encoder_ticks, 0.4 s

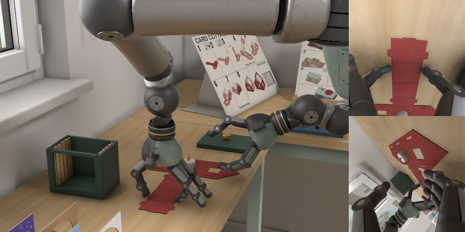R joints 20 32 -90 126 53 -47 -138, 412 48 74, 75 47 -47, -62 26 -74, 72, tips 0 -46 145, 23 43 146, 0 44 146, -23 44 146. L joints 94 44 -123 113 -61 -10 -4, 441 235 11, 1 0 -100, 94 35 1, 62, tips 0 41 138, 23 -103 129, 0 -39 139, -23 -103 129. Torso joints 725. Base. Camera -248 1003 550, 61 -72 -32, -77 -64 -1
2273,2408,1023,3485,2654,1518,483,72,0,-46,145,23,43,146,0,44,146,-23,44,146,3117,2550,649,3336,1358,1939,2004,62,0,41,138,23,-103,129,0,-39,139,-23,-103,129,725,0,0,2048

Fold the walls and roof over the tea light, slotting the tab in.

2292,2409,976,3418,2632,1677,393,73,0,-46,145,23,43,146,0,44,146,-23,44,146,3109,2547,648,3327,1364,1938,1999,40,0,35,137,23,-97,134,0,-32,139,-23,-97,134,724,0,0,2048
